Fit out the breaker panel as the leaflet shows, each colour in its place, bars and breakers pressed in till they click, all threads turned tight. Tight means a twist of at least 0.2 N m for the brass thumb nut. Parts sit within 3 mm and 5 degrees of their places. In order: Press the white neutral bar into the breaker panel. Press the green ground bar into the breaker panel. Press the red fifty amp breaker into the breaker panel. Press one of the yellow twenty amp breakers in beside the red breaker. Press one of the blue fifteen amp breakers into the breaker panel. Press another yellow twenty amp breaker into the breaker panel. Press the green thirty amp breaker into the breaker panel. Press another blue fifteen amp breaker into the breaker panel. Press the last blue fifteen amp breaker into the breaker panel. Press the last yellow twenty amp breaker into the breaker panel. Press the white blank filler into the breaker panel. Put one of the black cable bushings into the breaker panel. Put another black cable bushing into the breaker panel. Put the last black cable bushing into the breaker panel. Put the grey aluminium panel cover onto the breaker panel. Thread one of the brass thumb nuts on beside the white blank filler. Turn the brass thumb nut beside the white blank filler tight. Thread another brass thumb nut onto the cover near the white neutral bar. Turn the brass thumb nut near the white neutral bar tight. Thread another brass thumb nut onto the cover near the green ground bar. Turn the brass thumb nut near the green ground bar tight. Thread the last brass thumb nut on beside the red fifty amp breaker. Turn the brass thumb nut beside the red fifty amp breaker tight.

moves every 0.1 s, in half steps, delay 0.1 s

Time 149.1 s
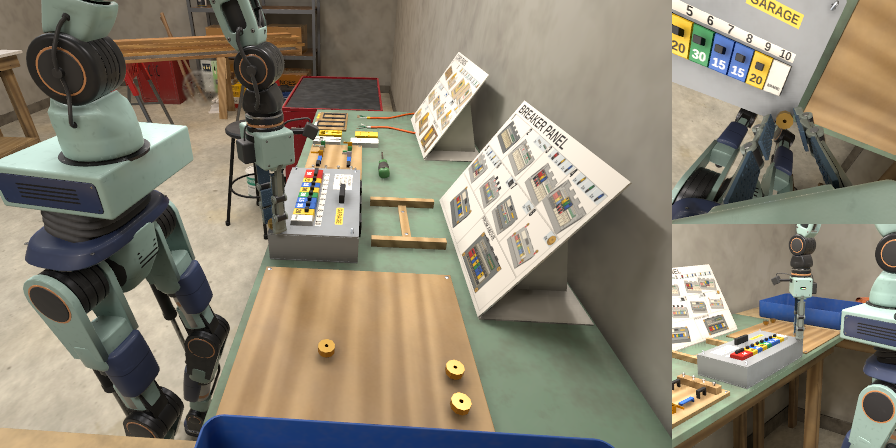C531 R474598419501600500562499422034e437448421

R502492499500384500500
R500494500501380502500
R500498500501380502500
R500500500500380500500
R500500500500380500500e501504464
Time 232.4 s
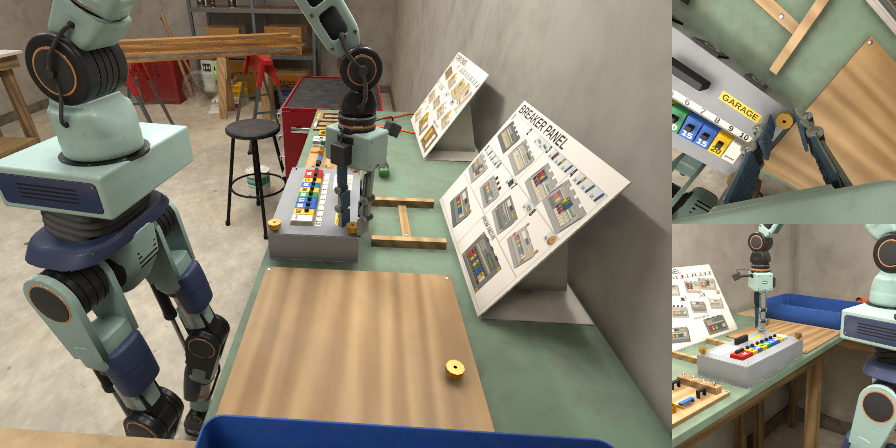C531 R512597417501600500589500454034e455461410

R502500499501382502500e499510451
R500502500501382502500
R500500500502380499500
R500500500502384499500
R498500501501382502500e500516453
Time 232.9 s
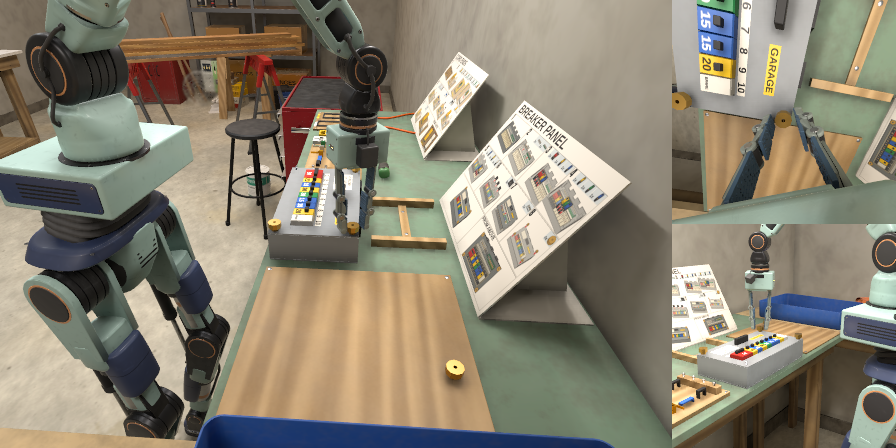C531 R513597417500600500581500559034e455464399

R500502500501384502500
R500500500501380502500
R500500500500382500500
R500500500500382500500e500522456
R499500498501384502500
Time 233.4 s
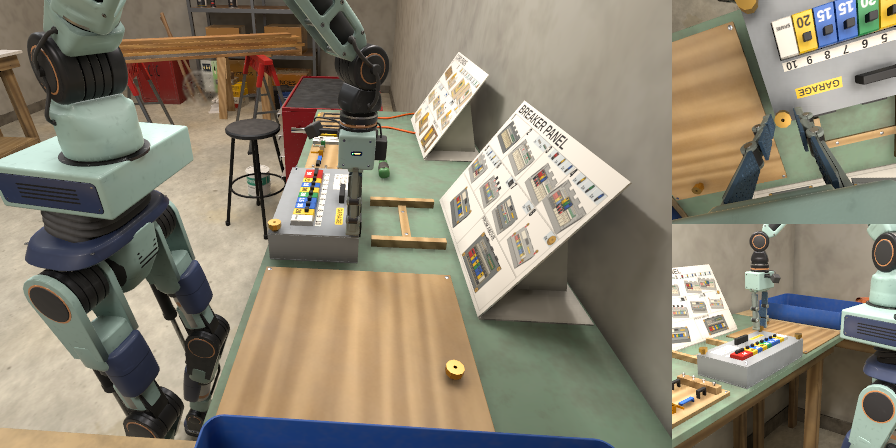C531 R512597417499600500484500599034e455469387

R499502498501382502500
R500502500500382500500
R501500502500382500500e498530460
R500500500500384500500
R500500500501380502500
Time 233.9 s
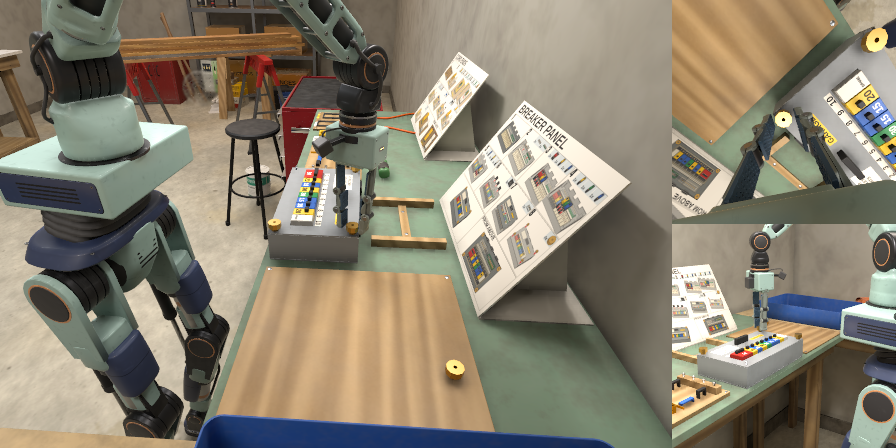C531 R512597417500600499404500530034e454476376

R498500501501382502500e499532461
R500502500500384500500
R499502498500382500500
R500500500500380500500e498536467
R500500500501380502500
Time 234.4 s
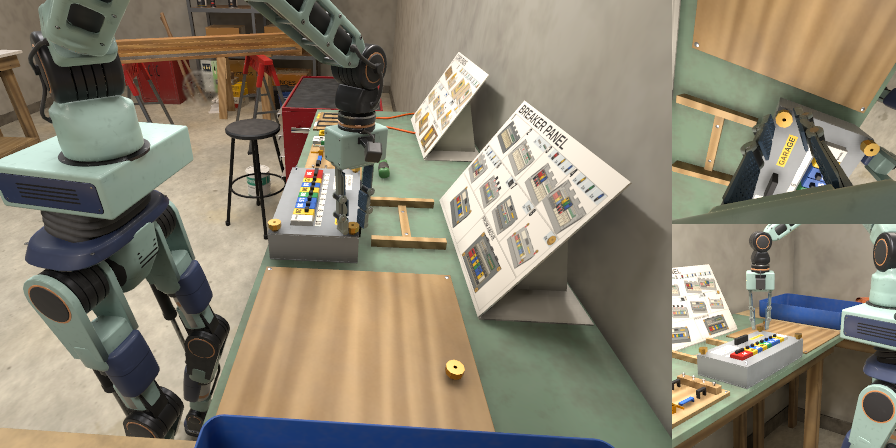C531 R512597417500600499431500428034e454485367

R500502500501382502500
R501502502500382500500e498536474
R500504500500388500500
R499506498500420500500
R500504500500456500480
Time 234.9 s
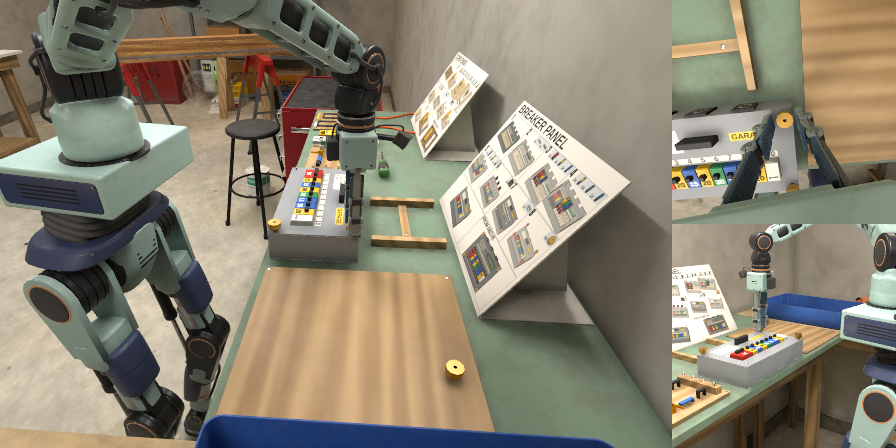C531 R512598417501600500528500404034e454493361

R498502501500482500500
R500502500
hold
hold
hold
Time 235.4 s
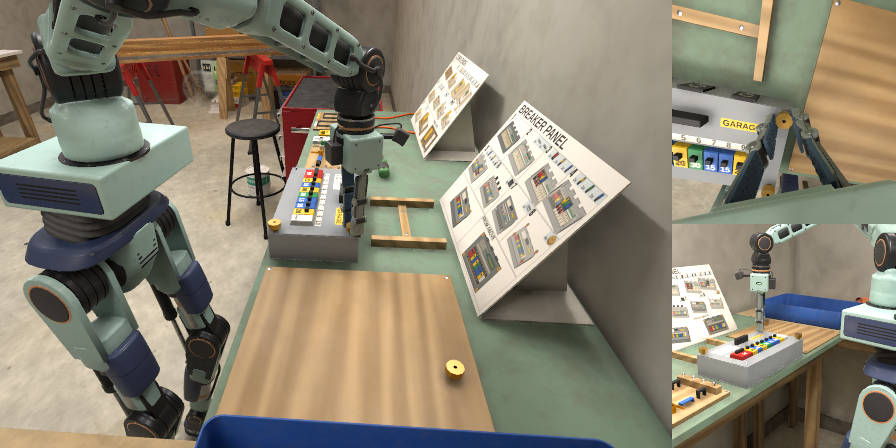C531 R512598417501600500540499409024e454494361

hold
hold
R498502501500546500500e502494506
R498502501500594500500
R498502501500612500500
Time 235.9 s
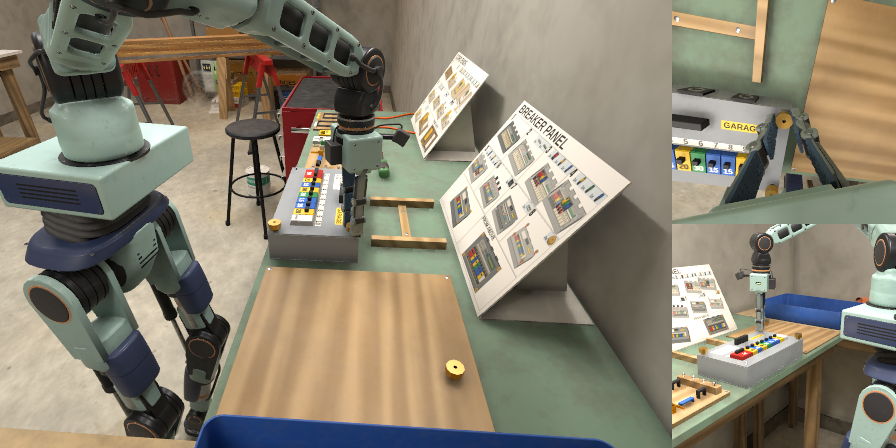C531 R512598417501600500519500402023e454492362

R498502501500618500500e504470522
R500502503500616500500
R500502503500614500500
R500502503500614500500e501470529
R500502503499616498500
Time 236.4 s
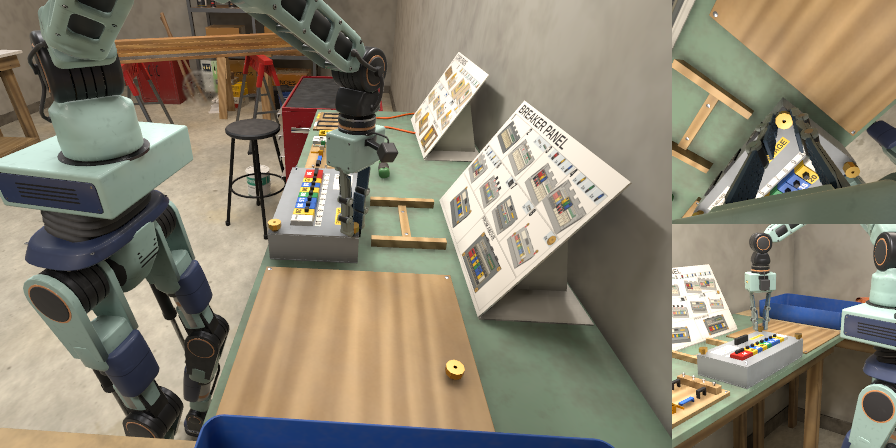C531 R512598417500600499423500436023e455483369

R500502503499616498500e502470533
R500502503500614500500
R500502503500616500500
R500502503500616500500e504472536
R500502503500614500500
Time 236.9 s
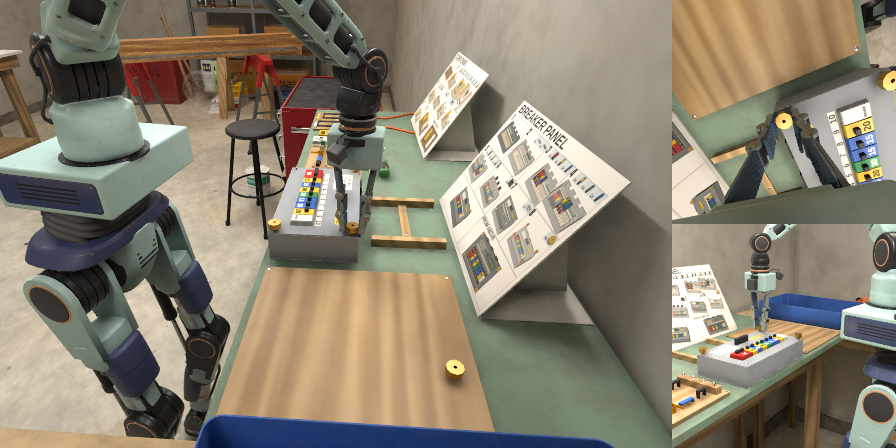C531 R512598417499600500407500537023e455475378

R500502503499616498500
R500502503499616498500e502476540
R500502503500614500500
R501502502500616500500
R501502502498616501500
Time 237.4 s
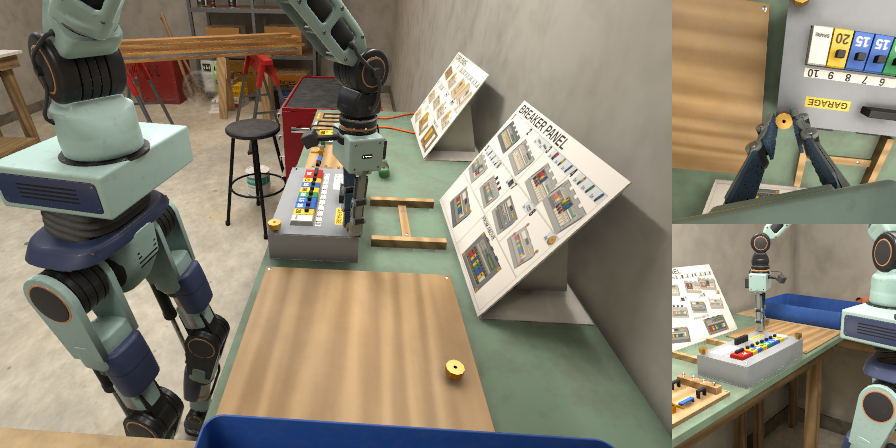C531 R512598417499600501487499599023e455468388

R501502502498616501500e502482540
R501502502497616500500
R501502502497616500500
R501502502497612500500
R501502502498616501500e502490540
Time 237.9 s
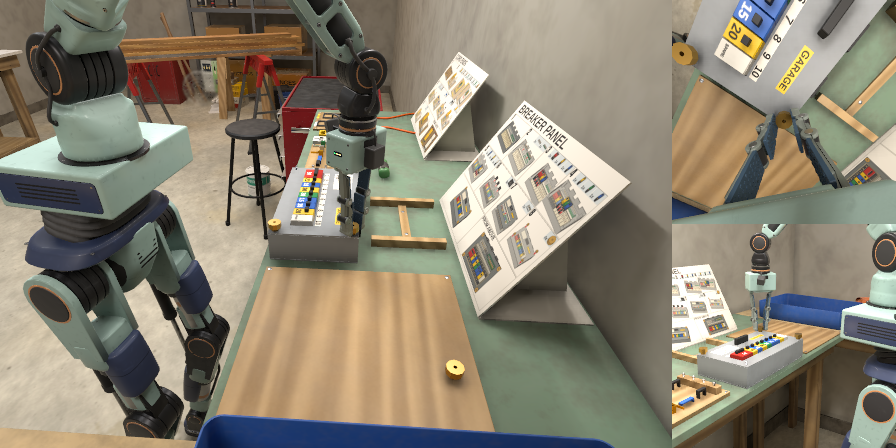C531 R512598417500600501581499558023e456464400

R501502502498614501500
R501502502498616501500
R501502502498614501500
R501502502498614501500e504494539
R501502502498612501500
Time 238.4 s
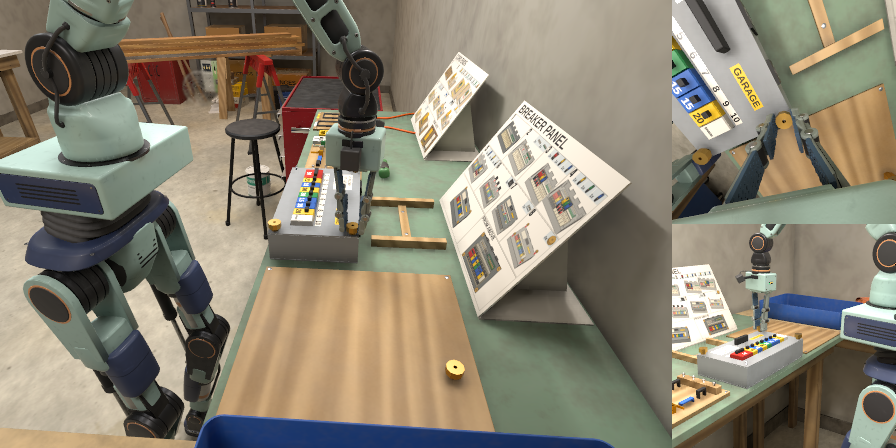C531 R513599417501600501591500457023e456461410

R501502502498602501500
R501502502498588501500
R500502503498582501500e503500548
R500502503499576498500e503502562
R501502502499550498500
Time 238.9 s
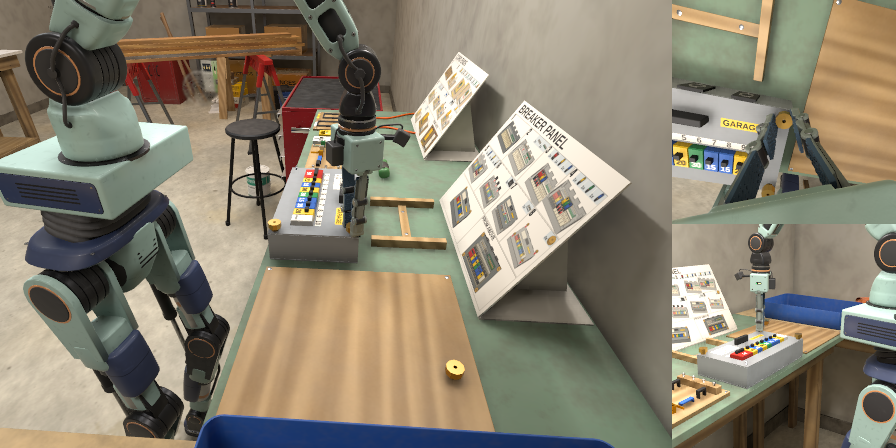C531 R513599417501600500527500404023e457461422

hold
hold
R500502503500504500510
hold
hold
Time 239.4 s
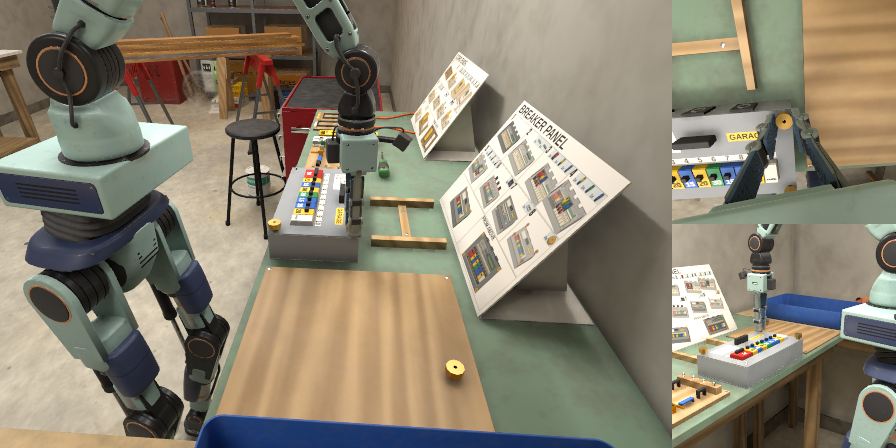C531 R513599417501600500513500401030e457461424

hold
R500496497500496500500
R500486497500472500500e493494508
R502472499500450500500
R504460492498458501500
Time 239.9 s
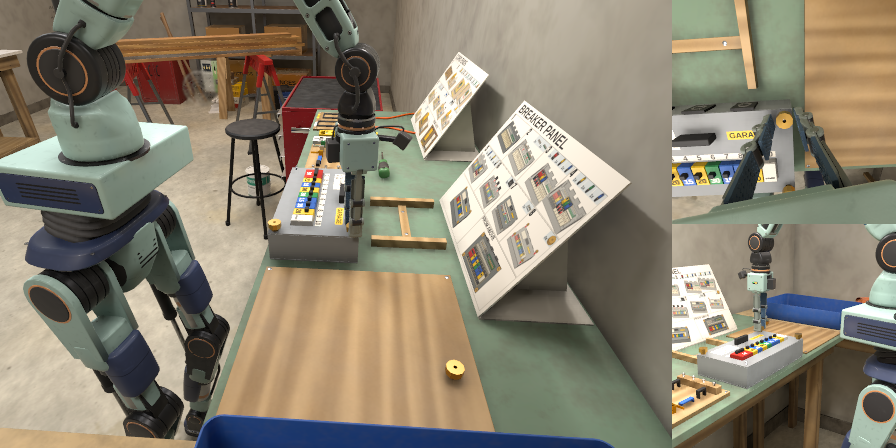C531 R513597417501600500526500403034e455459425

R511456477498474501505
R527466445501468502500
R543484416501452502500
R550504399501442502500
R550516396500438500500
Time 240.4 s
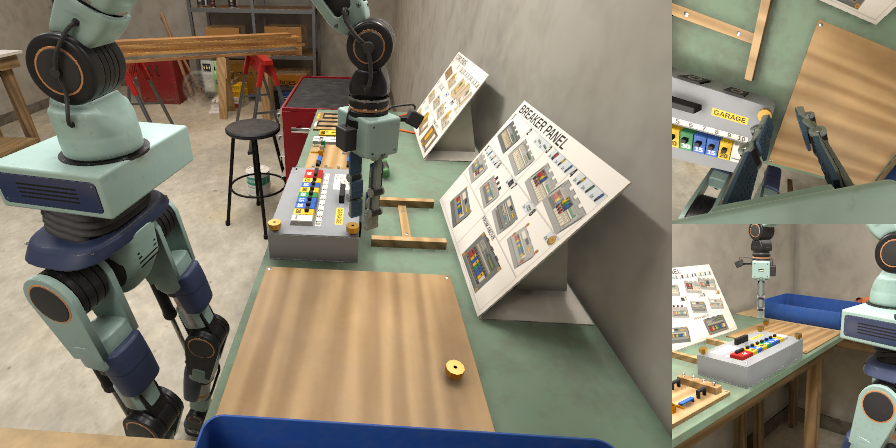C531 R519589404500600500560500420039e456461414

R552522398499438498500
R553522399499440498500
R552524398500440500500
R552524398502440499500
R553524397500438497500
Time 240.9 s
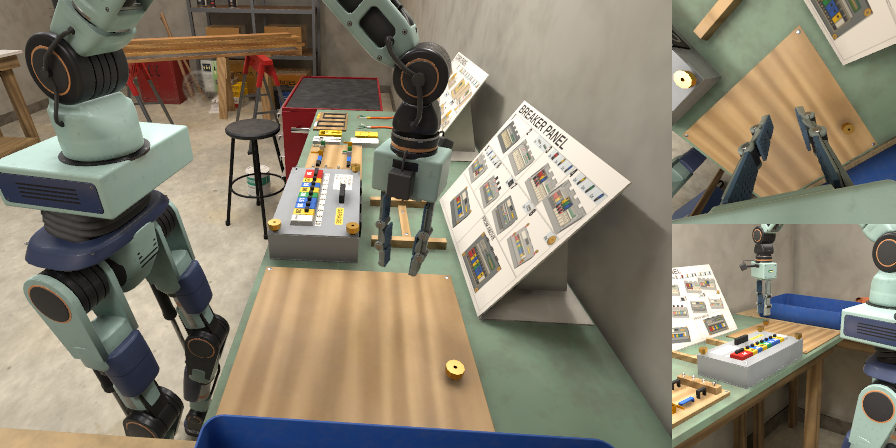C531 R533595376500600500594500465039e466476395

R551524401499440498500
R548526403499442498500
R547530409499446498500
R535532432499460498500
R522532459499474498500
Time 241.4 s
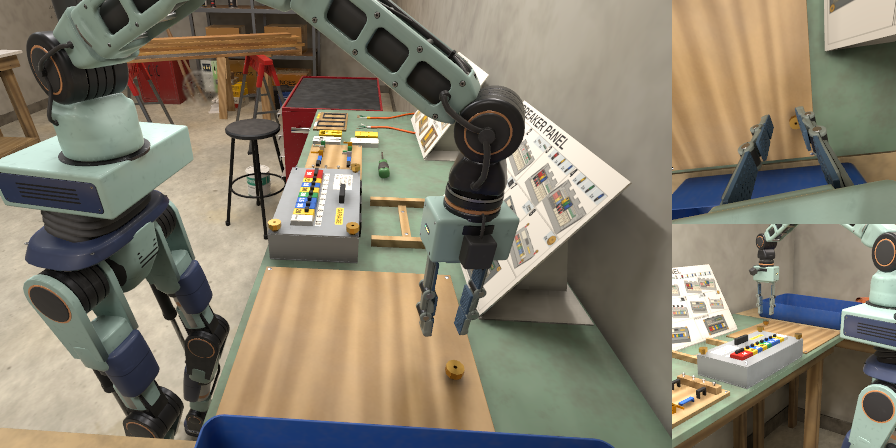C531 R546602350500600501599500517039e472499380

R511522482
R505512496
R503504500
R501502502499500498500
R500500500
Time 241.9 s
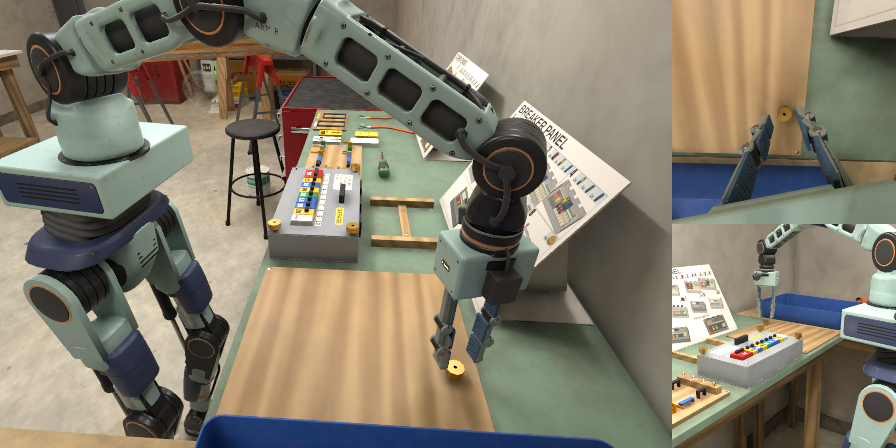C531 R548606346501600500597499524039e473503379

hold
R500502500
R500514500
R500528500
R501532502
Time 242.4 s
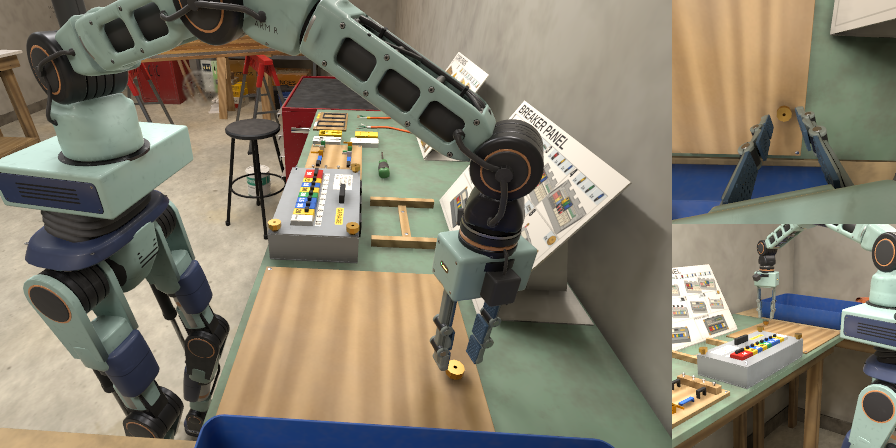C531 R548608346501600500597499524039e474504379

R501528502
R502516499502500499500
hold
R500500500500500500500
R500498503500500500475
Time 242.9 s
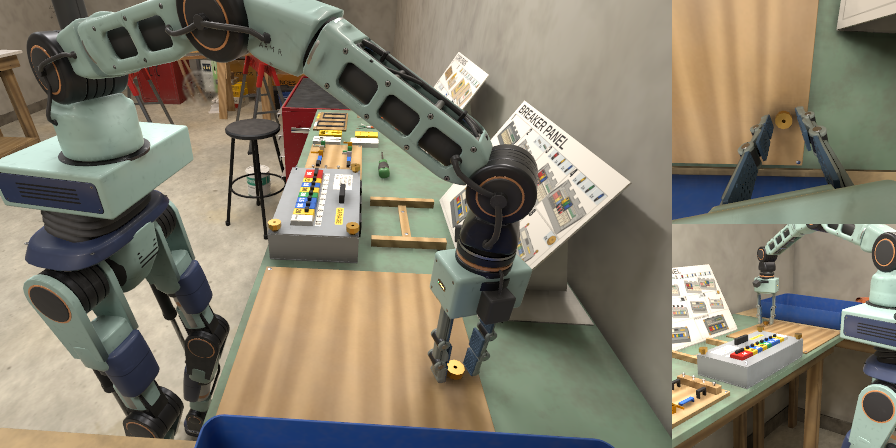C531 R548613346501600501597499524039e474507378

hold
hold
hold
hold
hold
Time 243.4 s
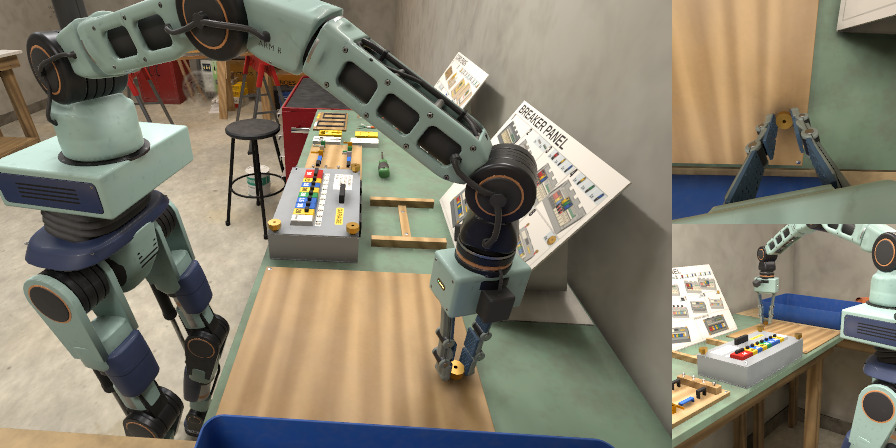C531 R548613347501600501597499524024e474507378

hold
hold
hold
hold
R500474500
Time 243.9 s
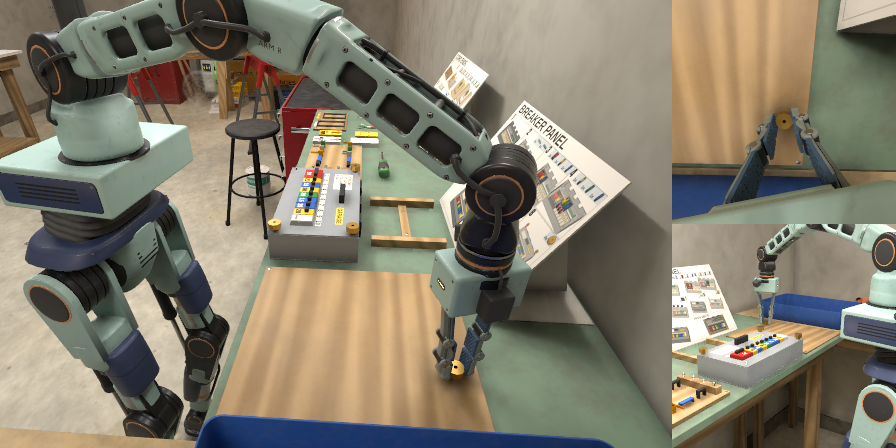C531 R548613347501600501597499524023e474507378

R498446501500498500500
R494420512500484500500e480444503
R485416531500464500500e474430505
R475430553498438501500e467420512
R463452572498416501500
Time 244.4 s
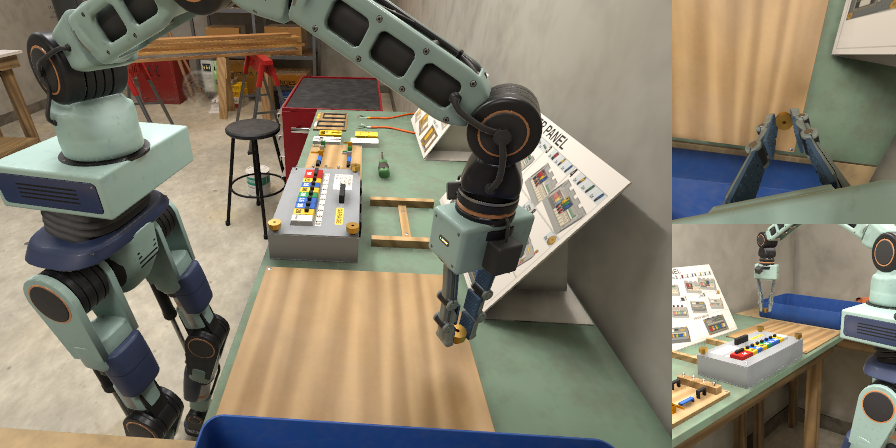C531 R545595353502600500587498549023e468490380

R460474581501404502500
R460488584501400502500
R458496585501398502500
R457496586501396502500
R458496585501398502500
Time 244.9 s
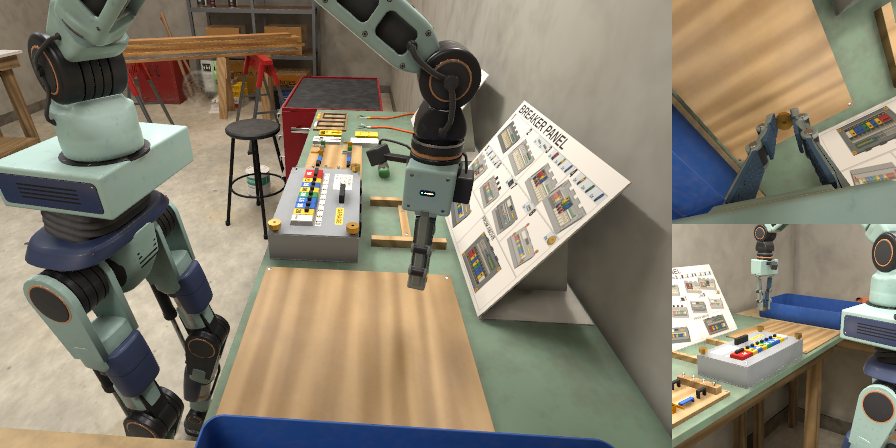C531 R534591376501600500512499599023e459475383

R460498584500398500500e476474501
R458498585500398500500e476478498
R458498585500400500500e481482501
R458498585501398502500e485484503
R460498584500400503500e490488503
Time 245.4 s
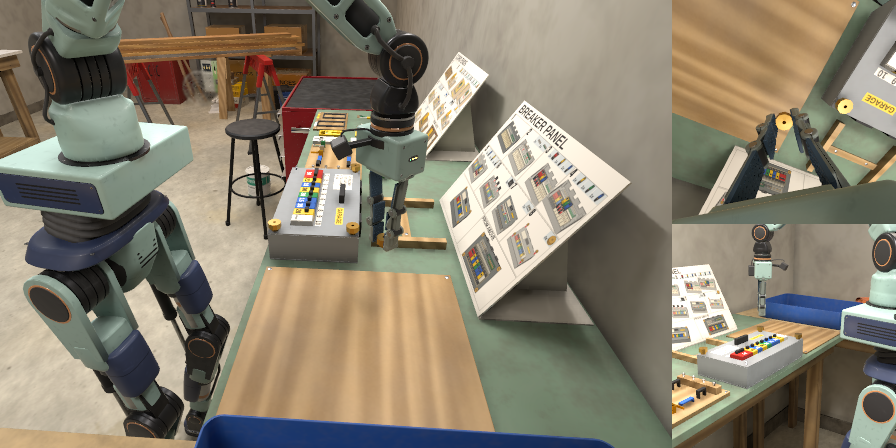C531 R523591399501600500425501566023e453468384

R458498585501398502500e491492502
R458498585500398500500e493494500
R457498586500398500500
R459498587500398500500
R459498587501398502500
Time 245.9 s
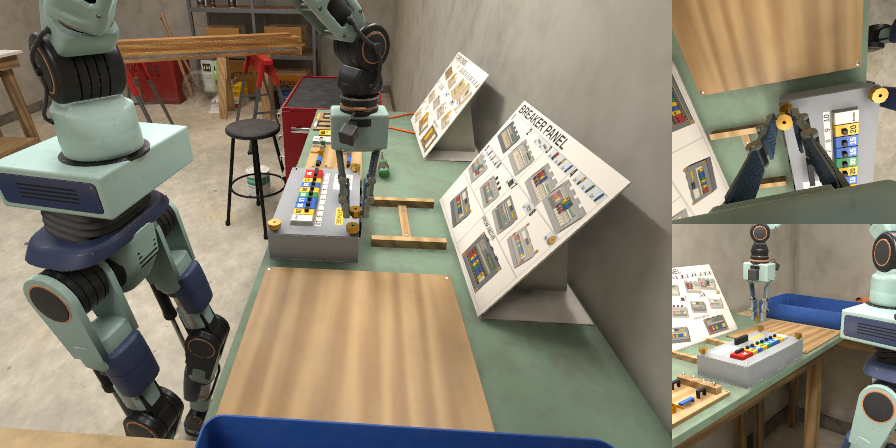C531 R512590422501600500403501478023e451466386

R458498588501396502500
R457498586500398500500e517514503
R457498586500398500500
R458498585501398502500
R459498587500396503500
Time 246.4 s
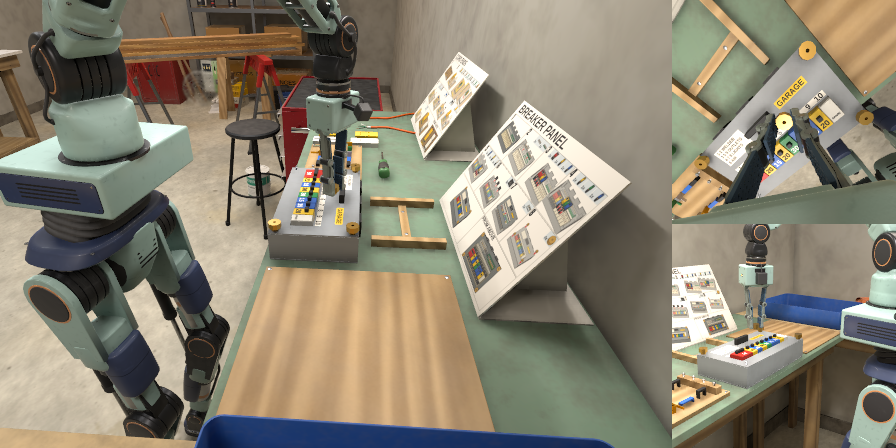C531 R500590446501600500463501407023e456470388

R459498587500398500500
R458498588500398500500
R457498586501398502500e541534525
R458500585501398502500e543538528
R459500587501396502500e544538537
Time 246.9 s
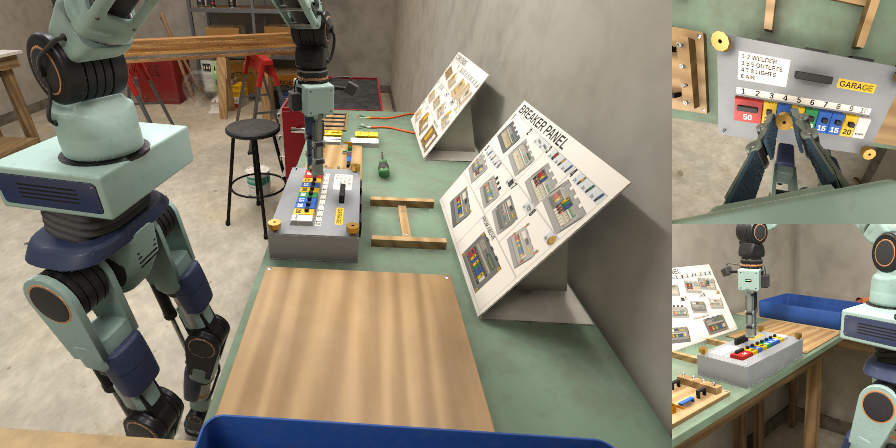C531 R489589469500600500555500416023e466477395

R459500587500398500500e543538545
R460502584500402500500
R461506578503408500500
R469514562503426500500
R479520543500450500500e526536533
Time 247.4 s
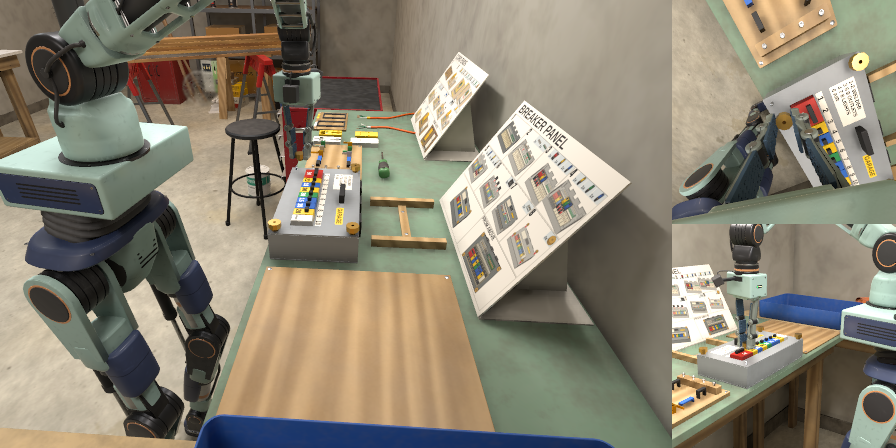C531 R479591490500600501599500487023e477486409

R491518519500474500500
R496512505
R499506498
hold
hold
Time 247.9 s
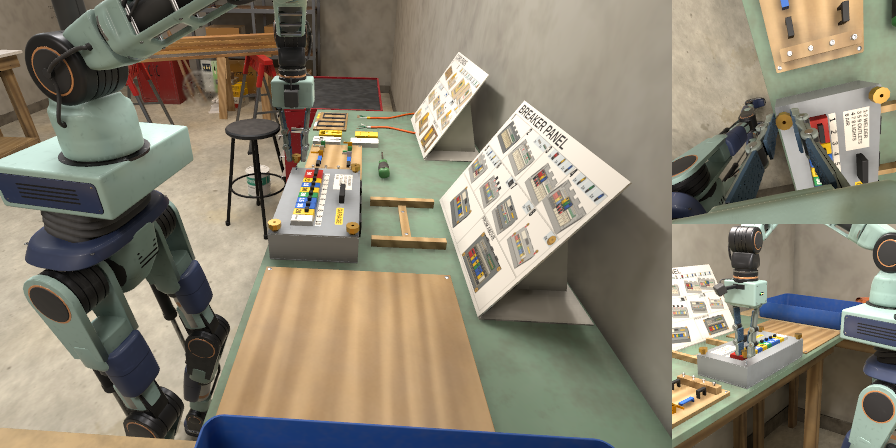C531 R477594492500600501600500499023e479490411

hold
R498506501
R497512502502500499500
R497514502
R497512500
R499514498
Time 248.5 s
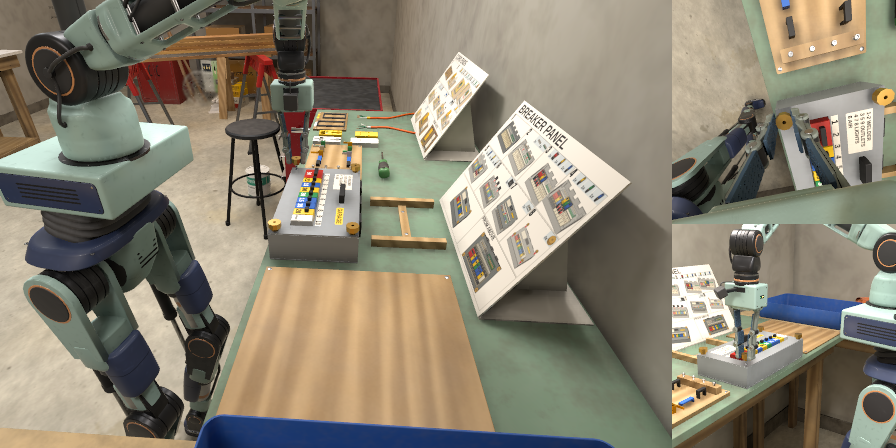C531 R477596493501600501600499499023e480491411

R500518500
R500520500
hold
hold
hold
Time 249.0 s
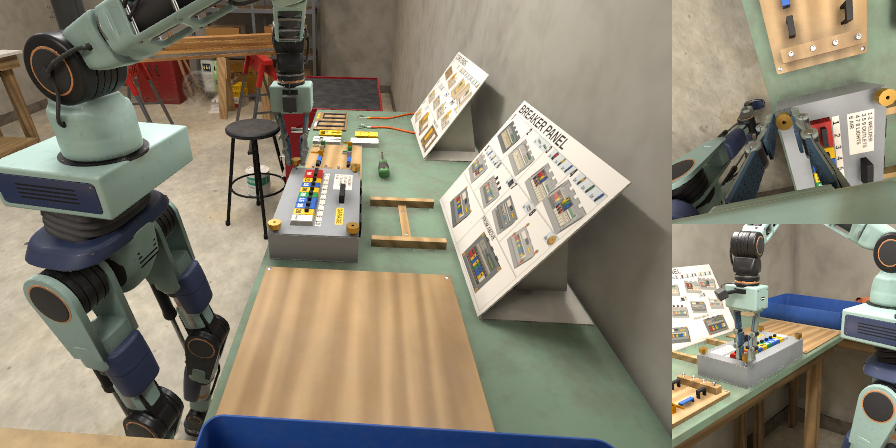C531 R477596493501600501600499499023e480491412

R500500497
R500484497
R500480500
hold
hold
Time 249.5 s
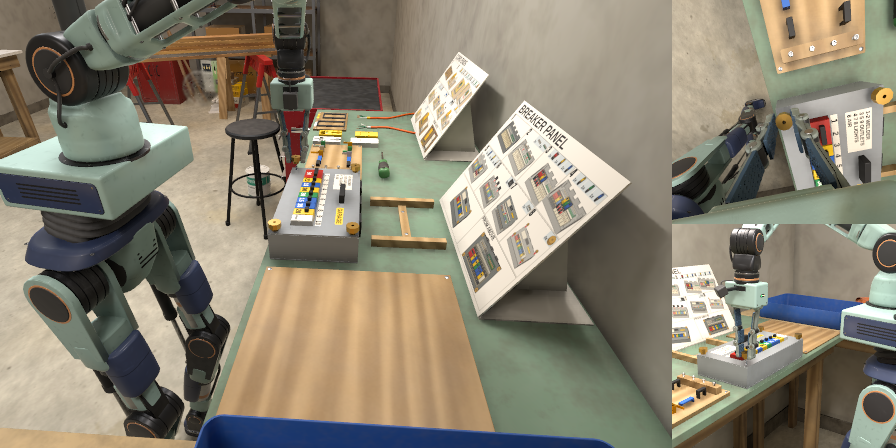C531 R477594493501600501600499499023e479490411

hold
hold
R502506499503500500500
R502512499507500500500
R500514497
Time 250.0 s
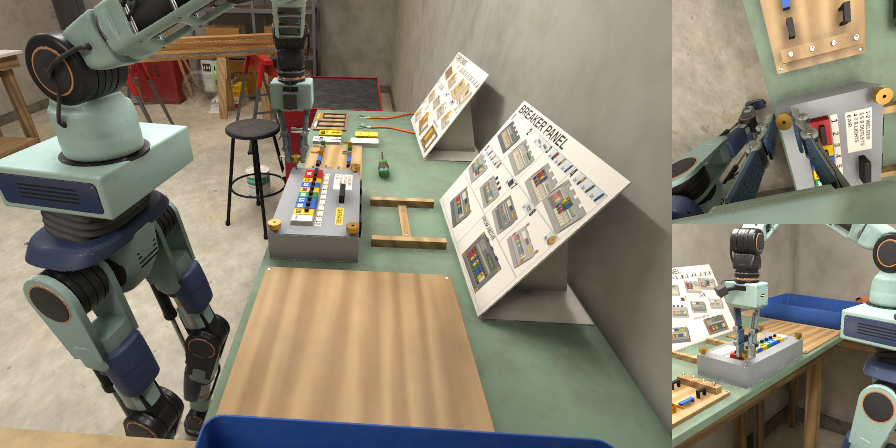C531 R477595493501600504600499499023e479490409

R499512498503500500500
R498516501
R500518500
R500512500
hold
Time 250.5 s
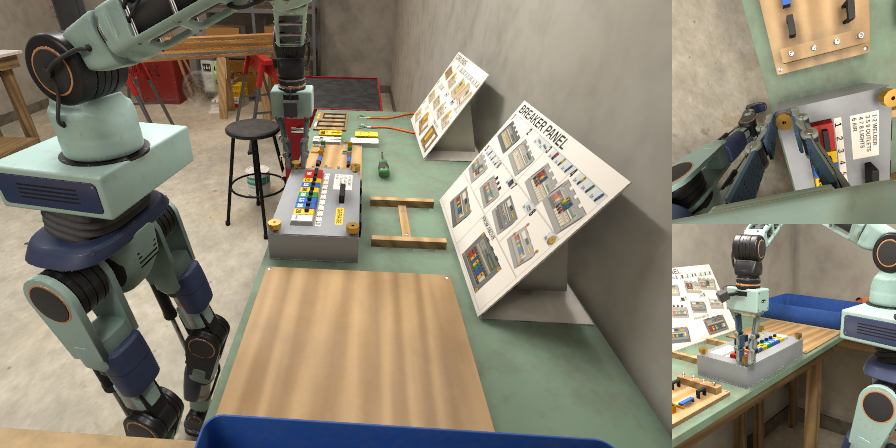C531 R477598492501600505600499499023e480492409

hold
R501506502500548500500e499494508
R501504502500598500500
R501504502500616500500
R501504502500620500500e484466529
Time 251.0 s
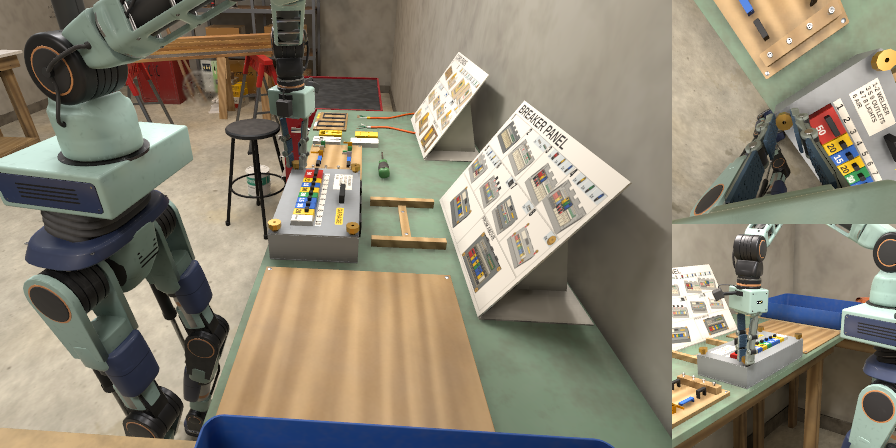C531 R477598492503600504584500445023e478487412

R501504502500620500500
R501504502500618500500
R501504502499618498500e483472535
R501504502499620498500
R500504500500622500500
